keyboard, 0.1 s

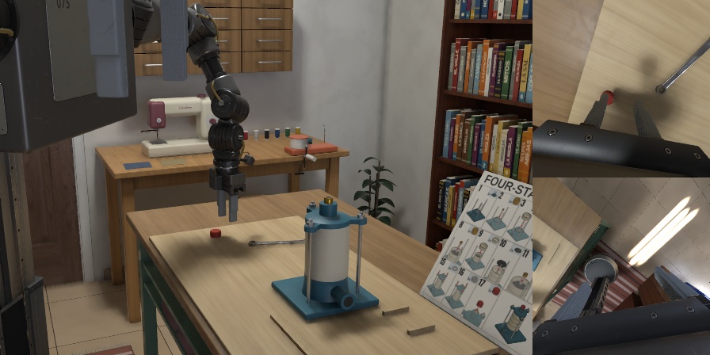R -94 42 478, 0 100 0, -22 0 -98, 110. L -100 502 1495, 0 100 0, 57 0 -82, 44. Base. Camera 579, 0 26 97, 100 0 0

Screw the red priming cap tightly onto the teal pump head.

L> a9 f3 w2 q2
